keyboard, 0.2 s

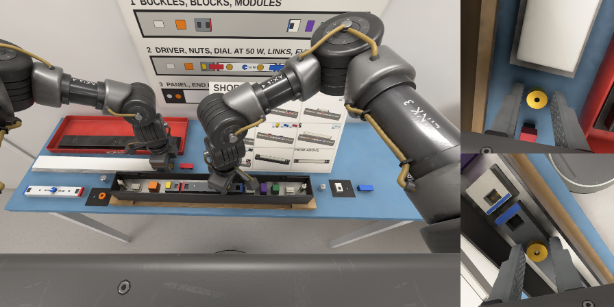R -13 570 249, 0 100 1, -44 0 -90, 28. L -216 631 351, 0 100 -1, 2 1 100, 31. Base. Head 0 57. Camera 1493, 0 84 54, 100 0 0

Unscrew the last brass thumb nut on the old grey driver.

R> e16 x16
